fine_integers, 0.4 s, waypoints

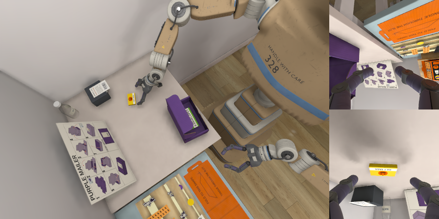R 577 -407 64, 54 -23 -81, 40 92 0, 97, tips 0 -57 146, 0 57 147. L 408 134 122, 76 -37 -54, 44 90 1, 40, tips 0 29 146, 0 -28 147. Base. Camera 619 66 971, -12 -32 -94, -84 54 -7
57659,-40677,6356,5136,24683,-1649,9674,0,-5679,14607,0,5655,14665,40808,13387,12155,4996,20965,-2521,3956,0,2857,14609,0,-2759,14664,0,0,0

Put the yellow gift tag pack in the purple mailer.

61990,-42520,2072,5251,24682,-1691,9657,0,-5697,14603,0,5635,14629,40841,13393,12135,4989,20966,-2536,3949,0,2868,14563,0,-2716,14654,-8,-4,-3
